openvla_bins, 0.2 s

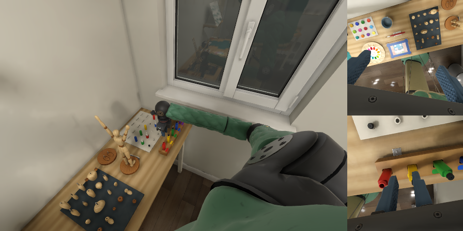R -59 112 945, 0 72 69, 38 -64 67, 24. L -548 -22 167, 0 72 69, 80 -41 43, 110. Base. Head -37 43. Camera 1652, 0 -72 -69

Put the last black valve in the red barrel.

94 142 134 128 117 117 56 127 128 128 128 128 128 255 128 128 128 128 128
